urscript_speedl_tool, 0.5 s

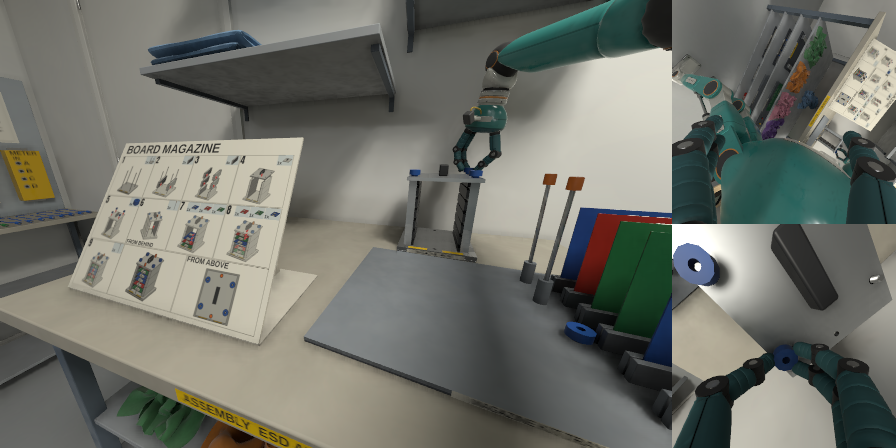R 364 19 623, -6 98 16, -51 -17 84, 17, tips 0 -17 144, 12 18 147, -12 16 147. L -242 147 -363, 21 58 79, -25 -75 62, 126, tips 0 75 145, 12 -74 147, -12 -74 147. Base. Head -46 16. Camera 232, 0 28 96, 100 0 0

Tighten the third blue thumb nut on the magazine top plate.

speedl(in_tool([-0.001, 0.001, 0.000, -0.03, -0.01, 1.98]), a=5) # right
rq_move(250) # right
set_thumb([0.000, 0.000, 0.000]) # right
set_index([0.000, 0.000, 0.000]) # right
set_middle([0.000, 0.000, 0.000]) # right
speedl(in_tool([0.000, 0.000, 0.000, 0.00, 0.00, 0.00]), a=5) # left
rq_move(0) # left
set_thumb([0.000, 0.000, 0.000]) # left
set_index([0.000, 0.000, 0.000]) # left
set_middle([0.000, 0.000, 0.000]) # left
set_base([0.000, 0.000, 0.000])
set_head([0.00, 0.00])
